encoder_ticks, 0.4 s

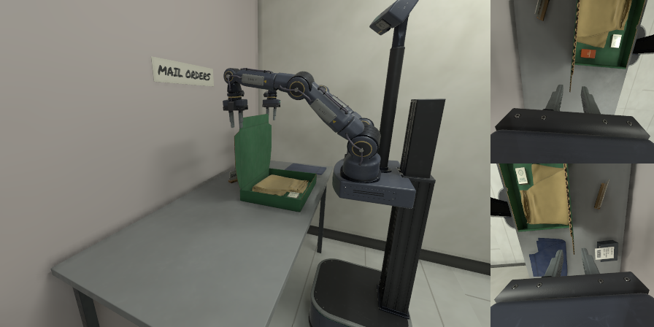R joints 6 50 34 33 -41 104 -81, 619 -243 408, 0 9 -100, 100 0 0, 35. L joints -5 47 -2 33 -14 100 -89, 619 238 409, 0 -9 -100, -100 0 0, 35. Torso joints 584. Base. Camera 89 1211 520, 43 -86 -27, -90 -44 -2
2117,2614,2440,2423,1577,3233,1124,35,1992,2588,2027,2422,1891,3188,1037,35,584,0,0,2048

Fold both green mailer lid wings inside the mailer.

2123,2612,2441,2438,1579,3222,1127,35,1995,2586,2027,2436,1891,3175,1037,35,584,0,0,2048
